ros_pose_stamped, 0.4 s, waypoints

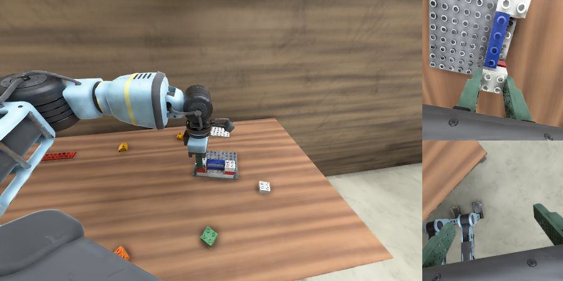R 362 -350 201, 1 0 -100, 0 -100 0, 110. L 514 179 72, -1 1 -100, -96 -27 1, 30. Base. Head 21 42. Camera 223 30 454, 69 27 -67, 36 -93 0
right_pose: {position: {x: 0.3620, y: -0.3497, z: 0.2008}, orientation: {x: 1.000, y: 0.000, z: 0.003, w: 0.002}}
right_gripper: {position: 0.1100}
left_pose: {position: {x: 0.5139, y: 0.1787, z: 0.0723}, orientation: {x: 0.797, y: -0.604, z: -0.005, w: 0.000}}
left_gripper: {position: 0.0301}
base: {forward: 0.0000, left: 0.0000, turn_left: 0.000}
head: {pan: 0.368, tilt: 0.733}

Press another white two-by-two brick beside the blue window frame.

right_pose: {position: {x: 0.3610, y: -0.3498, z: 0.2003}, orientation: {x: 1.000, y: 0.000, z: 0.000, w: 0.000}}
left_pose: {position: {x: 0.5146, y: 0.1768, z: 0.0683}, orientation: {x: 0.797, y: -0.604, z: -0.004, w: 0.000}}
left_gripper: {position: 0.0000}
base: {forward: 0.0004, left: -0.0005, turn_left: 0.000}
head: {pan: 0.361, tilt: 0.733}
